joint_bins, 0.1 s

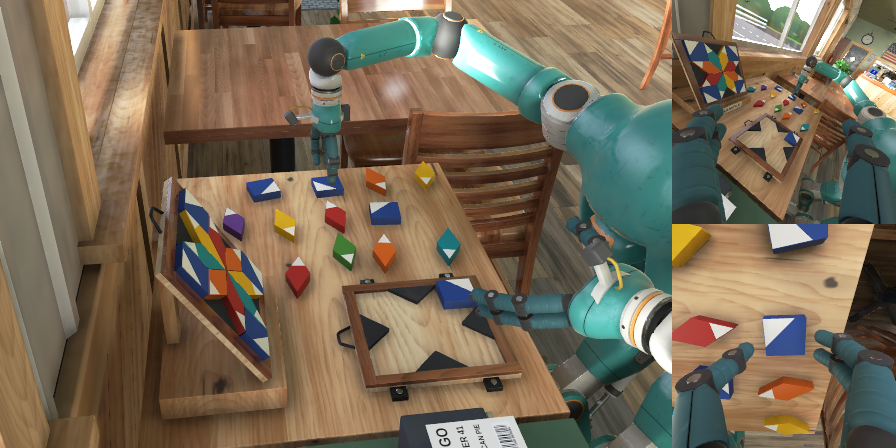R joints 97 100 -61 94 -78 91 -65, 502 -454 54, 0 1 -100, -8 -100 -1, 67, tips 0 -42 146, 12 41 147, -12 41 147. L joints 68 61 27 99 122 -91 84, 490 251 298, 20 -96 -21, -90 -26 35, 126, tips 0 75 145, 12 -74 147, -12 -74 147. Torso joints 316. Base. Camera 925 829 801, -27 -79 -55, -95 32 1

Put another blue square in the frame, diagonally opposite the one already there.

125 128 127 129 128 124 129 136 128 128 128 128 128 128 128 128 128 128 128 128 128 128 128 128 255 128 128 128 128 128 128 128 128 128 128 128 128 128
